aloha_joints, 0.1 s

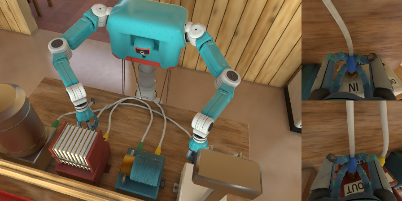R joints 77 36 -68 69 82 -67 3, 613 -122 67, 24 25 -94, 68 65 35, 24, tips 0 -15 121, 18 0 122, 0 22 122, -20 0 122. L joints 64 53 -52 67 67 -84 -24, 614 399 68, 22 10 -97, -67 74 -7, 24, tips 0 16 121, 18 0 121, 0 -22 123, -20 0 122. Torso joints 441. Base. Camera 1088 268 1011, -61 -13 -78, -26 96 5
[1.123, 0.925, -0.902, 1.163, 1.167, -1.464, -0.418, 0.19, 0.000, 0.016, 0.121, 0.018, 0.000, 0.121, 0.000, -0.022, 0.123, -0.020, 0.000, 0.122, 1.344, 0.627, -1.192, 1.204, 1.434, -1.178, 0.057, 0.19, 0.000, -0.015, 0.121, 0.018, 0.000, 0.122, 0.000, 0.022, 0.122, -0.020, 0.000, 0.122, 0.441, 0.000, 0.000, 0.000]

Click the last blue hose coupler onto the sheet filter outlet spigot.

[1.136, 0.904, -0.906, 1.118, 1.163, -1.457, -0.439, 0.07, 0.000, -0.017, 0.092, -0.026, -0.002, 0.075, -0.001, 0.026, 0.065, 0.027, -0.002, 0.069, 1.350, 0.608, -1.188, 1.158, 1.440, -1.179, 0.029, 0.07, 0.000, 0.017, 0.093, -0.028, 0.002, 0.072, 0.000, -0.026, 0.064, 0.027, 0.002, 0.067, 0.441, 0.000, 0.000, 0.000]
